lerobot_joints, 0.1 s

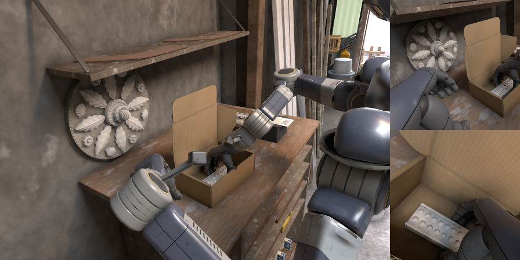R joints 21 87 -100 108 46 -80 106, 468 -6 18, 3 15 -99, 99 -15 0, 58, tips 15 10 124, 21 84 126, 4 82 124, -12 84 122, -27 84 110. L joints 77 56 -46 100 104 -86 -11, 435 273 179, 6 -57 -82, -81 45 -38, 56, tips 15 -11 125, 21 -82 125, 4 -82 125, -13 -83 122, -27 -85 109. Torso joints 502. Base. Camera 84 678 559, 51 -75 -42, -84 -54 -6
{"right_j1.pos": 20.7, "right_j2.pos": 87.5, "right_j3.pos": -99.6, "right_j4.pos": 107.7, "right_j5.pos": 45.9, "right_j6.pos": -80.1, "right_j7.pos": 105.8, "right_grip.pos": 60, "right_thumb_x.pos": 14.7, "right_thumb_y.pos": 10.0, "right_thumb_z.pos": 123.9, "right_index_x.pos": 21.0, "right_index_y.pos": 84.1, "right_index_z.pos": 125.6, "right_middle_x.pos": 3.9, "right_middle_y.pos": 81.6, "right_middle_z.pos": 124.2, "right_ring_x.pos": -12.3, "right_ring_y.pos": 84.2, "right_ring_z.pos": 121.6, "right_little_x.pos": -27.5, "right_little_y.pos": 84.3, "right_little_z.pos": 109.6, "left_j1.pos": 77.1, "left_j2.pos": 55.9, "left_j3.pos": -46.5, "left_j4.pos": 100.3, "left_j5.pos": 104.0, "left_j6.pos": -85.9, "left_j7.pos": -11.3, "left_grip.pos": 59, "left_thumb_x.pos": 15.3, "left_thumb_y.pos": -11.0, "left_thumb_z.pos": 124.5, "left_index_x.pos": 20.7, "left_index_y.pos": -82.2, "left_index_z.pos": 125.4, "left_middle_x.pos": 3.8, "left_middle_y.pos": -82.3, "left_middle_z.pos": 125.1, "left_ring_x.pos": -12.8, "left_ring_y.pos": -83.4, "left_ring_z.pos": 121.9, "left_little_x.pos": -27.5, "left_little_y.pos": -85.3, "left_little_z.pos": 109.3, "t1.pos": 501.9, "forward.pos": 0.0, "left.pos": 0.0, "turn_left.pos": 0.0}

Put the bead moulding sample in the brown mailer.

{"right_j1.pos": 20.8, "right_j2.pos": 87.4, "right_j3.pos": -99.6, "right_j4.pos": 107.5, "right_j5.pos": 46.1, "right_j6.pos": -79.9, "right_j7.pos": 105.6, "right_grip.pos": 65, "right_thumb_x.pos": 14.7, "right_thumb_y.pos": 10.0, "right_thumb_z.pos": 124.9, "right_index_x.pos": 21.0, "right_index_y.pos": 83.7, "right_index_z.pos": 125.6, "right_middle_x.pos": 3.9, "right_middle_y.pos": 90.6, "right_middle_z.pos": 125.2, "right_ring_x.pos": -12.3, "right_ring_y.pos": 83.9, "right_ring_z.pos": 121.6, "right_little_x.pos": -27.4, "right_little_y.pos": 84.6, "right_little_z.pos": 109.6, "left_j1.pos": 77.1, "left_j2.pos": 56.0, "left_j3.pos": -46.5, "left_j4.pos": 100.2, "left_j5.pos": 104.0, "left_j6.pos": -85.9, "left_j7.pos": -11.3, "left_grip.pos": 59, "left_thumb_x.pos": 15.4, "left_thumb_y.pos": -10.7, "left_thumb_z.pos": 124.5, "left_index_x.pos": 20.7, "left_index_y.pos": -81.9, "left_index_z.pos": 125.4, "left_middle_x.pos": 3.8, "left_middle_y.pos": -82.1, "left_middle_z.pos": 125.1, "left_ring_x.pos": -12.8, "left_ring_y.pos": -83.2, "left_ring_z.pos": 121.9, "left_little_x.pos": -27.5, "left_little_y.pos": -85.3, "left_little_z.pos": 109.3, "t1.pos": 501.8, "forward.pos": 0.0, "left.pos": 0.0, "turn_left.pos": 0.0}
